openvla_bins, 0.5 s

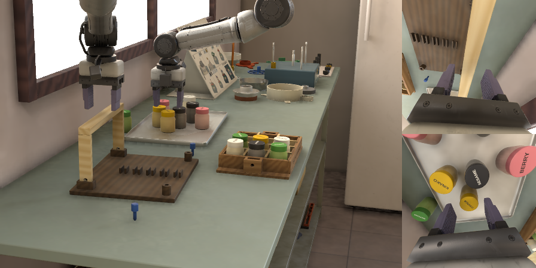R -98 -95 2010, -1 96 27, 99 6 -16, 58. L -235 -72 1597, -2 96 27, -98 -7 17, 55. Base. Camera 539, 2 -96 -27

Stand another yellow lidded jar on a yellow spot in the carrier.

127 147 134 128 128 128 158 128 128 128 128 128 128 149 128 128 128
